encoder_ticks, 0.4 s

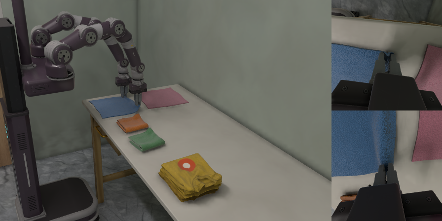R joints -10 66 4 85 1 24 -80, 505 -106 829, 0 0 -100, 100 0 0, 7. L joints -9 61 30 61 0 28 93, 513 115 795, 0 0 -100, 99 -11 0, 12. Torso joints 776. Base. Camera -296 -1791 1648, 46 78 -42, 87 -50 3
1929,2796,2099,3018,2054,2323,1137,7,1943,2737,2387,2746,2048,2368,3104,12,776,0,0,2048

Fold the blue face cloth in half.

1929,2796,2099,3018,2053,2324,1137,4,1943,2735,2393,2752,2048,2364,3104,8,775,0,0,2048
